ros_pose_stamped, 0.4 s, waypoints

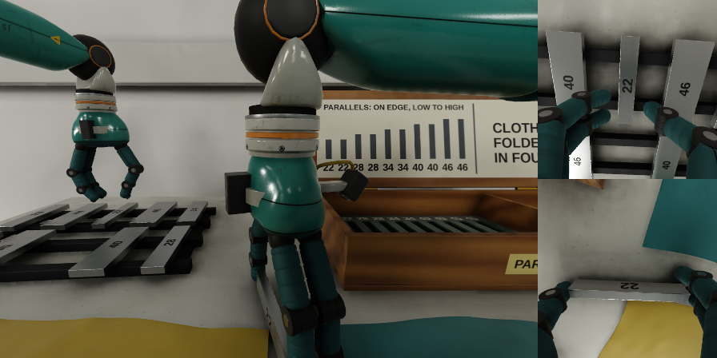R 380 -9 19, 0 1 -100, -94 -34 0, 110, tips 0 -65 146, 12 57 148, -12 67 147. L 615 306 70, 1 0 -100, 9 -100 1, 33, tips 0 25 145, 12 -25 147, -12 -25 146. Base. Head 0 12. Camera 198 0 184, 98 0 -21, 0 -100 0
right_pose: {position: {x: 0.3798, y: -0.0093, z: 0.0194}, orientation: {x: -0.819, y: 0.574, z: 0.003, w: 0.003}}
right_gripper: {position: 0.1099}
right_thumb: {thumb_x: 0.0000, thumb_y: -0.0651, thumb_z: 0.1464}
right_index: {index_x: 0.0115, index_y: 0.0567, index_z: 0.1484}
right_middle: {middle_x: -0.0115, middle_y: 0.0670, middle_z: 0.1466}
left_pose: {position: {x: 0.6152, y: 0.3055, z: 0.0701}, orientation: {x: 0.999, y: 0.043, z: 0.004, w: 0.002}}
left_gripper: {position: 0.0333}
left_thumb: {thumb_x: 0.0000, thumb_y: 0.0255, thumb_z: 0.1450}
left_index: {index_x: 0.0115, index_y: -0.0250, index_z: 0.1466}
left_middle: {middle_x: -0.0115, middle_y: -0.0250, middle_z: 0.1464}
base: {forward: 0.0000, left: 0.0000, turn_left: 0.000}
head: {pan: -0.001, tilt: 0.211}

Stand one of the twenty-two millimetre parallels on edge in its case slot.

right_pose: {position: {x: 0.3803, y: -0.0093, z: 0.0189}, orientation: {x: -0.817, y: 0.577, z: 0.004, w: 0.002}}
right_gripper: {position: 0.0909}
right_thumb: {thumb_x: 0.0000, thumb_y: -0.0526, thumb_z: 0.1482}
right_index: {index_x: 0.0115, index_y: 0.0509, index_z: 0.1484}
right_middle: {middle_x: -0.0115, middle_y: 0.0487, middle_z: 0.1492}
left_pose: {position: {x: 0.6152, y: 0.3059, z: 0.0702}, orientation: {x: 0.999, y: 0.043, z: 0.004, w: 0.002}}
left_gripper: {position: 0.0332}
left_thumb: {thumb_x: 0.0000, thumb_y: 0.0256, thumb_z: 0.1450}
left_index: {index_x: 0.0115, index_y: -0.0251, index_z: 0.1466}
left_middle: {middle_x: -0.0115, middle_y: -0.0242, middle_z: 0.1463}
base: {forward: 0.0000, left: -0.0005, turn_left: 0.000}
head: {pan: 0.002, tilt: 0.212}
